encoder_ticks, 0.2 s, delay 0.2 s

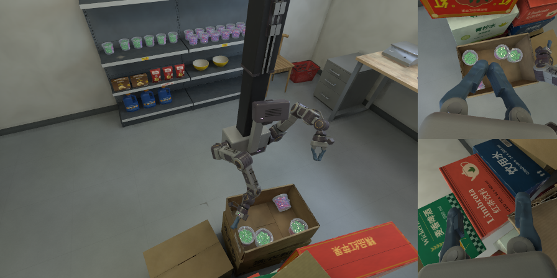R joints 127 -11 13 103 59 4 -30, 476 -307 663, 49 -72 -50, -28 42 -87, 72. L joints 170 21 40 73 43 -57 -48, 443 163 1041, 60 -35 -72, -50 -86 0, 0. Torso joints 158. Base. Camera 906 -642 1944, -64 26 -72, 37 93 0
3498,1928,2191,3219,2716,2091,1706,72,3981,2282,2504,2877,2542,1397,1498,0,158,0,0,2048

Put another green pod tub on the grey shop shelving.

3497,1928,2191,3218,2715,2091,1706,72,3922,2311,2583,3048,2612,1624,1642,40,159,0,0,2048
